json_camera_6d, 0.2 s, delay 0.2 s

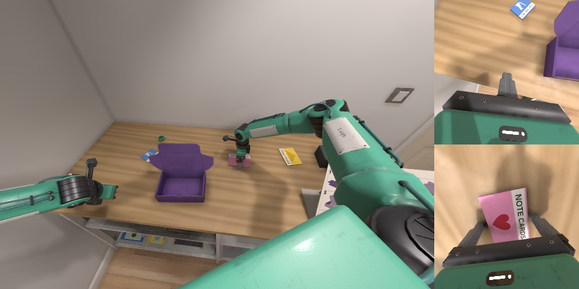R 130 89 953, 0 71 70, 14 -70 70, 110. L -420 184 660, -11 27 96, 99 12 8, 0. Base. Head -23 45. Camera 749, 0 -71 -71
{"right": {"position": [0.130, 0.089, 0.953], "rotation": [-0.990, -0.098, 0.100, 0.140, -0.695, 0.705], "gripper": 0.110}, "left": {"position": [-0.420, 0.184, 0.660], "rotation": [0.090, -0.957, 0.275, 0.990, 0.116, 0.079], "gripper": 0.000}, "base": [0.000, 0.000, 0.000], "head": [-0.400, 0.781]}

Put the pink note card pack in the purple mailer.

{"right": {"position": [0.130, 0.090, 0.955], "rotation": [-0.991, -0.093, 0.095, 0.133, -0.699, 0.703], "gripper": 0.110}, "left": {"position": [-0.420, 0.184, 0.660], "rotation": [0.090, -0.957, 0.275, 0.990, 0.116, 0.079], "gripper": 0.000}, "base": [0.000, 0.000, 0.000], "head": [-0.398, 0.781]}
